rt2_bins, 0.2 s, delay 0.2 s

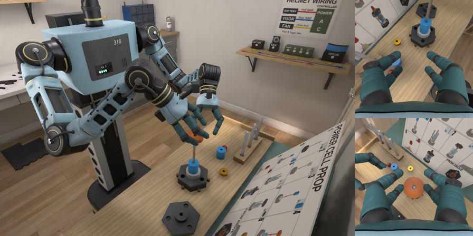R 573 -45 213, 50 41 -76, 63 -77 0, 40, tips 19 -28 131, 19 28 131, -19 29 131, -19 -30 131. L 521 84 115, 38 -58 -72, -84 -55 0, 49, tips 19 33 131, 19 -33 131, -19 -33 131, -19 33 131. Base. Camera 814 -416 553, -54 63 -56, 76 65 -1

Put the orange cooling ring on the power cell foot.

0 128 128 108 128 128 128 164 128 128 128 128 128 128 128 127 127 128 128 128 128 128 128 128 128 128 141 128 128 128 128 128 128 128 128 128 128 128 128 128 128 128
